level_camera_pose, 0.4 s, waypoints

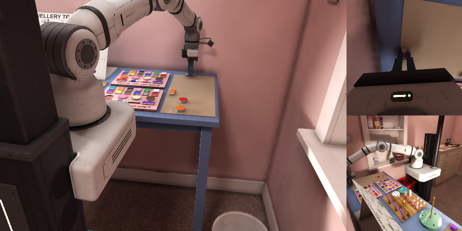R 92 428 1257, 0 100 -1, 8 -1 -100, 11. Base. Camera 1229, 1 47 88, 100 -2 0
R523607564500600499508499400011 B500500500

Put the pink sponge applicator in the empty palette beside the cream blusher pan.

R522602562500600499507499400009
